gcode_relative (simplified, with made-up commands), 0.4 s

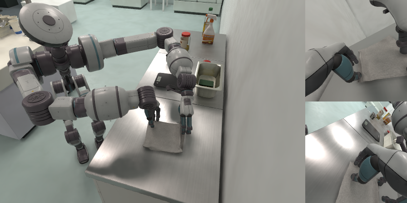R 675 342 26, 19 2 -98, -73 67 -13, 36, tips 21 30 153, 30 86 154, 6 86 154. L 800 456 31, 28 -14 -95, -85 42 -32, 36, tips 22 -30 153, 30 -86 154, 6 -87 154. Camera 1319 -7 805, -67 36 -66, 47 88 0

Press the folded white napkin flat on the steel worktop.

T1 G91 G1 X0.0 Y-0.1 Z0.0 A0.0 B0.0 C0.0 S37.2
T2 G91 G1 X1.2 Y2.6 Z-0.6
